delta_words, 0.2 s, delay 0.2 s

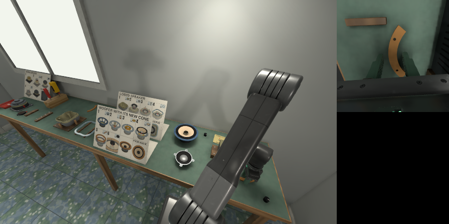R 427 735 381, 0 100 0, 31 0 95, 38. Base. Camera 758, 0 59 81, 100 0 0

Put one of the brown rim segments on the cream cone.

R down 5 near 1 tipaway 0 close 29 B500500500
